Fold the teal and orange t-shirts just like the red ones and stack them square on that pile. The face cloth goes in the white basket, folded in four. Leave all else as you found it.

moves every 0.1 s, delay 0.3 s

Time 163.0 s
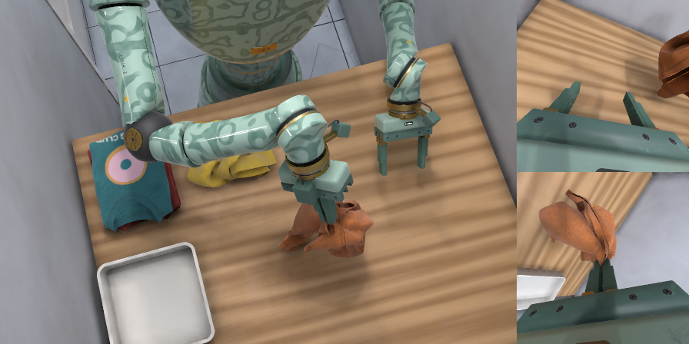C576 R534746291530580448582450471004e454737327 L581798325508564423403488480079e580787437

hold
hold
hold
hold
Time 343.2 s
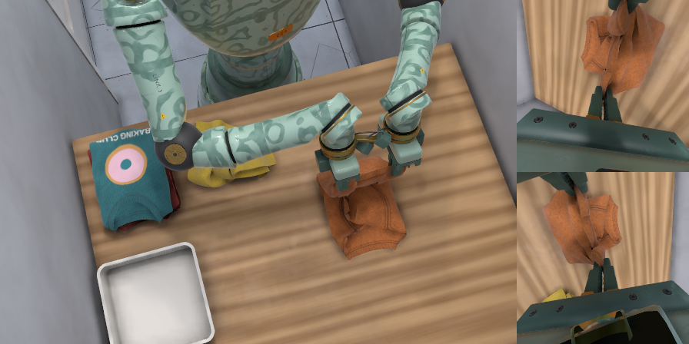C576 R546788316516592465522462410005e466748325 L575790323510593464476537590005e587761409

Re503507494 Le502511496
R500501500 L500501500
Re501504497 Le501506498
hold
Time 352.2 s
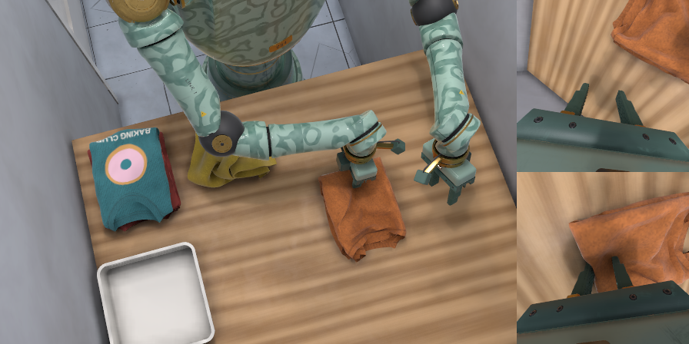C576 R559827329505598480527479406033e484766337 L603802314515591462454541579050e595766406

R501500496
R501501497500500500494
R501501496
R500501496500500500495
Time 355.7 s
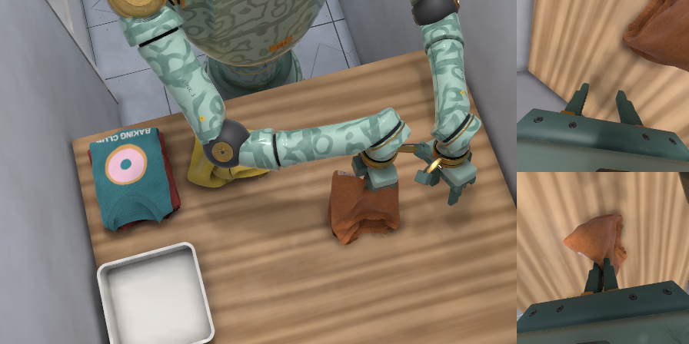C576 R562794318505598480525479406005e487752328 L603800313515591462454541579050e595765405

R499474501e498472501 L499474500e499474501
R500477501e499474502 L500477500e498475501
R500479501e500476503 L500479501e498477501
R500478500e500476503 L500478501e498477501
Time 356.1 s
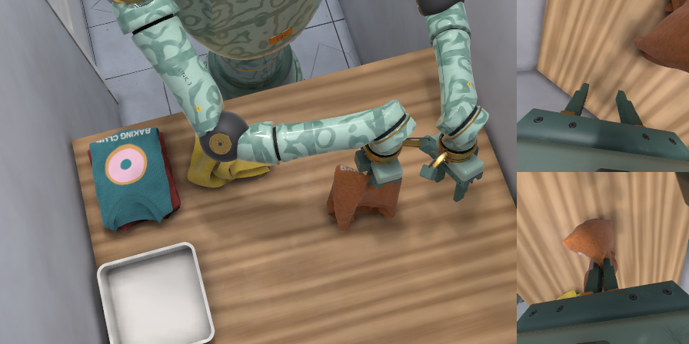C576 R562784318505598480525479406005e487741327 L603790313515591462454541579050e596756406

R500478500e500475503 L500478500e498476501
R499478501e500475503 L499478500e498476501
R499478500e500476503 L500478500e498476501
R499477500e500475503 L500477501e498476501
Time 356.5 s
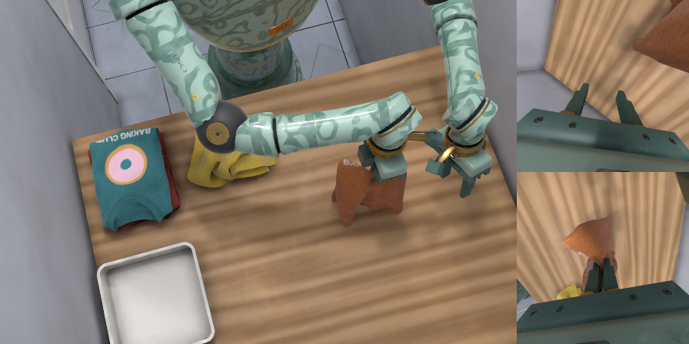C576 R562775318505598480525479405005e487731328 L603781313515591462454541579050e595746406

R500478501e500475503 L500478501e498476501
R500477501e500474502 L499477500e499475501
R500478500e500476502 L499479500e499477500
R499478500e500477502 L500479500e498478500
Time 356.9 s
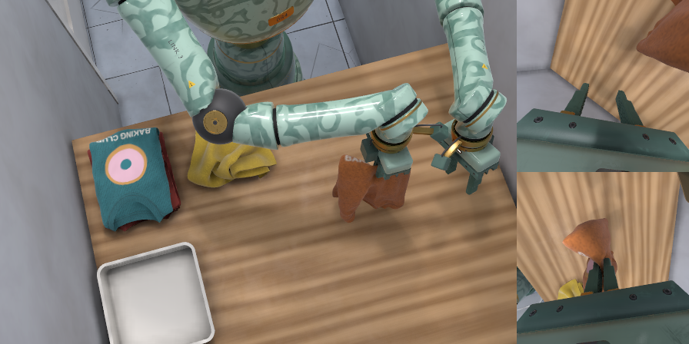C576 R562766318505598480525479406005e486721330 L603772313515591462454541579050e594736406

R499483500e500480503 L500483501e498479501
R500488500e500484504 L499488501e498482501
R500495501e501491502
Re501497500
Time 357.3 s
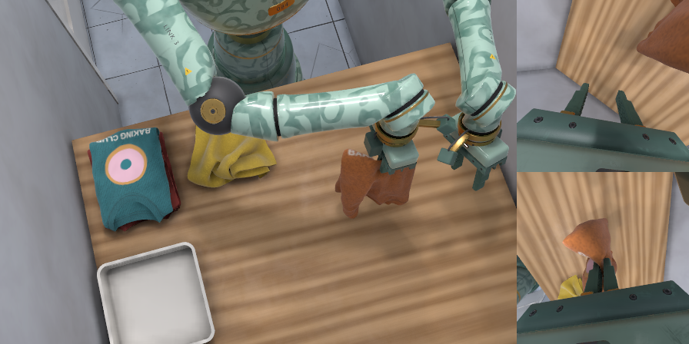C576 R562758318505598480525479406005e486711330 L603764313515591462454541579050e593726406

hold
hold
hold
hold
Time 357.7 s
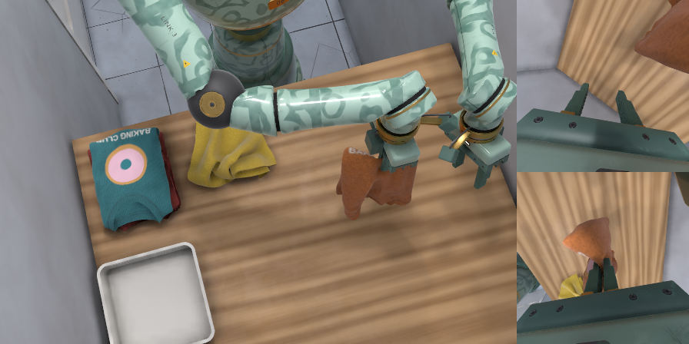C576 R562755318505598480525479406005e486706331 L603762314515591462454541579050e592721406

L500499500
hold
hold
hold
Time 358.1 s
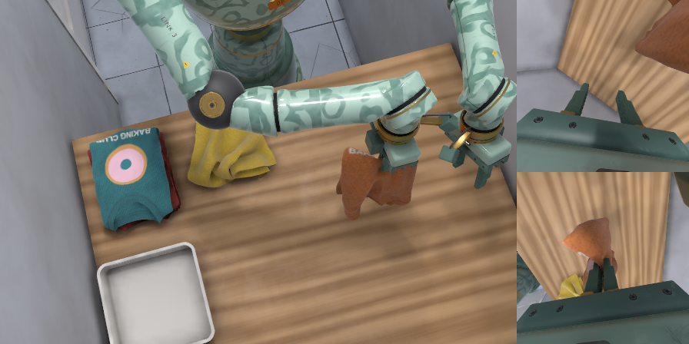C576 R562755318505598480525479406005e486706331 L603762314515591462454541579050e593721406

hold
hold
hold
hold
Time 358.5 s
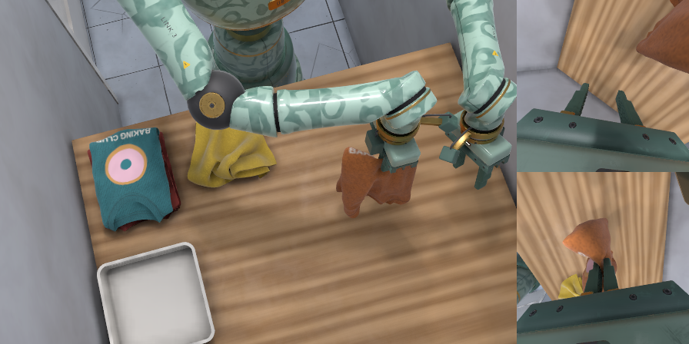C576 R562755318505598480525479406005e486706331 L603762313515591462454541579050e593721406

hold
hold
hold
hold
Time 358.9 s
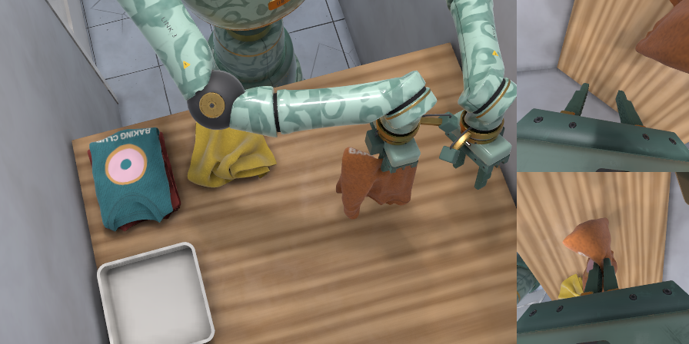C576 R562755318505598480525479406005e486706331 L603762313515591462454541579050e593721406

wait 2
B500501498
B499504490
B499508477
B498512465
B498515453
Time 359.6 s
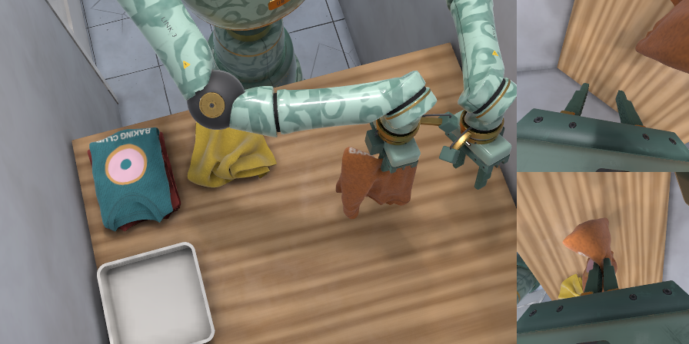C576 R562755318505598480525479405005e486706331 L603762313515591462454541579050e593721406

B497519443
B497522435
B497524429
B497526423
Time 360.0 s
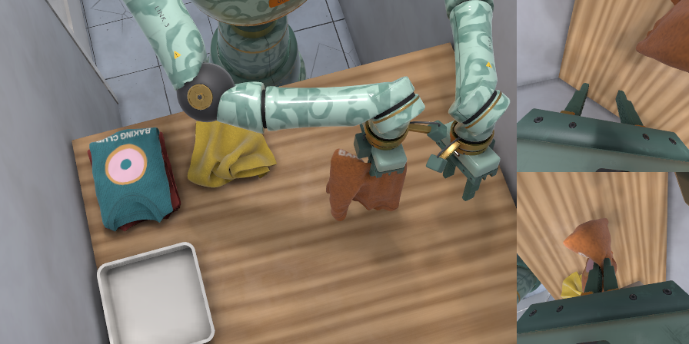C576 R555755315504598480516479404005e481706335 L596762307512591461461541583050e594721400

B496528419
B496528418
R500499501500501500500 B497527420
B497526423
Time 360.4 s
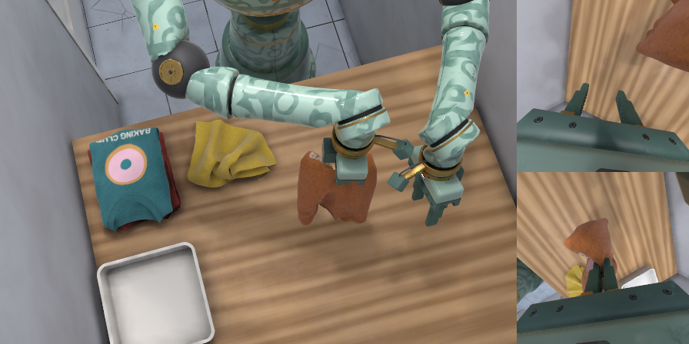C576 R541755312500598479500479402005e471706346 L580762296505591459476541588050e594721387

B497525426
B497522433
B497519442
B497517451
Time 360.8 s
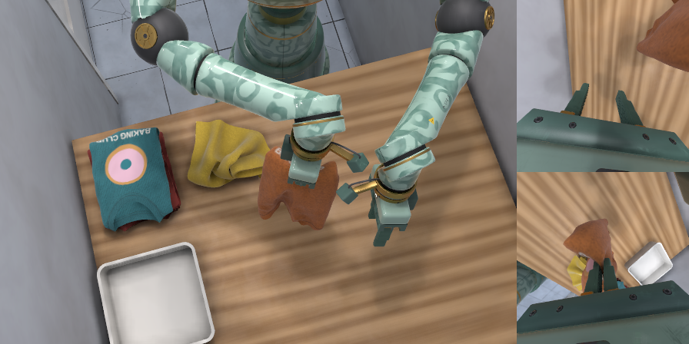C576 R521755311495598480474479406005e462706360 L554762286494591459500541591050e592721372

B498513463
B499509475
B499504487
hold
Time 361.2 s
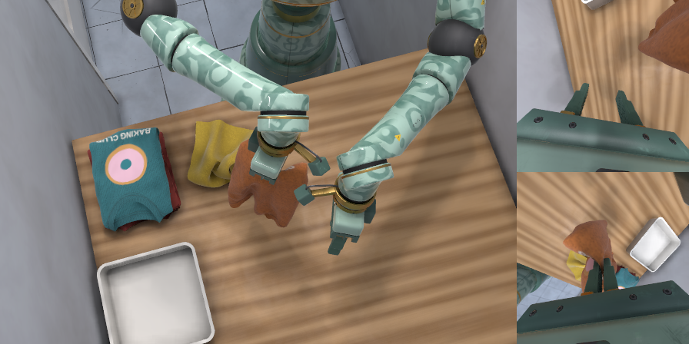C576 R507755314491598481458479412005e458706372 L536762283487591461516541590050e587721361

hold
hold
hold
hold
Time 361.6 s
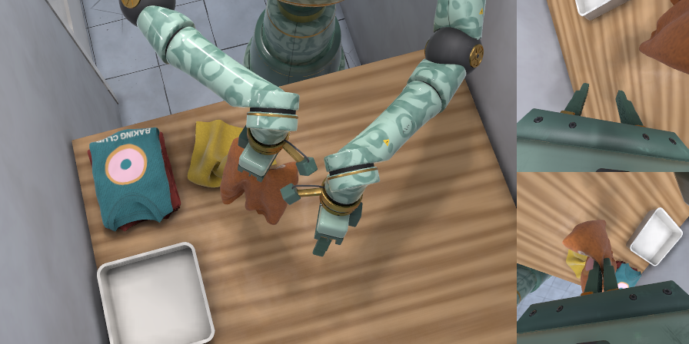C576 R503755315490598482454479414005e457706376 L531762283485591462520541589050e586721358

hold
hold
hold
hold
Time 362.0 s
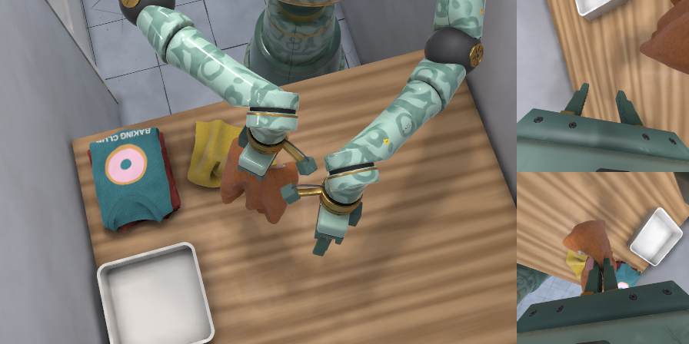C576 R503755315490598482454479414005e457706376 L531762283485591462520541589050e586721358

hold
hold
hold
hold
